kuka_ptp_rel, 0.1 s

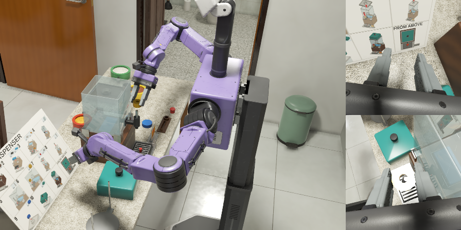R joints 107 38 91 128 79 61 2, 365 65 296, 16 62 -77, 97 -24 1, 37. L joints 143 86 23 121 65 38 6, 532 316 157, 64 -30 -71, -42 -91 0, 40. Torso joints 817. Base. Camera -56 1389 1206, 16 -80 -57, -97 -23 5

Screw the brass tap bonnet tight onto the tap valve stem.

R: PTP_REL {A1 -0.03, A2 -0.32, A3 -0.11, A4 -0.15, A5 -0.21, A6 -0.07, A7 0.23}
R: GRIP(26.9)
L: PTP_REL {A1 0.04, A2 0.19, A3 -0.03, A4 -0.05, A5 0.11, A6 0.04, A7 -0.29}
